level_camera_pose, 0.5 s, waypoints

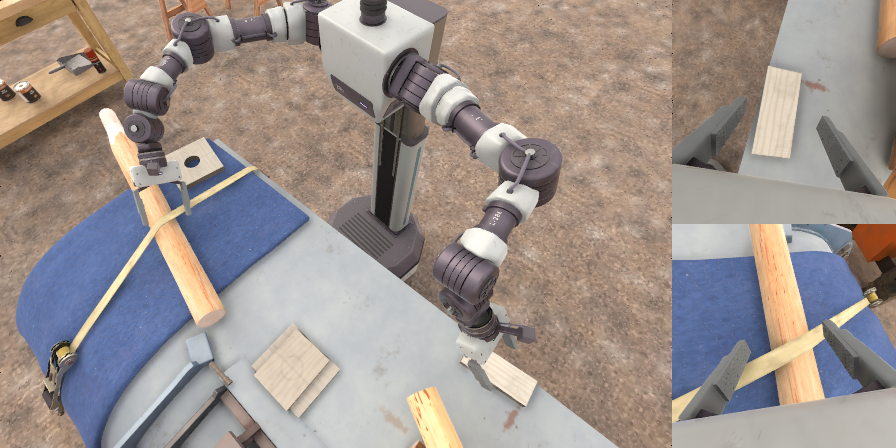R -495 768 507, 9 71 -69, -74 -41 -53, 98. L 296 803 133, 44 81 -38, -65 0 -76, 96. Camera 875, -5 85 52, 100 6 0
R376692377509571431426459447098 L574701283544581462435500424096

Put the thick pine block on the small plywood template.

R376692377510572431426460447098 L575701283545582464438500422096
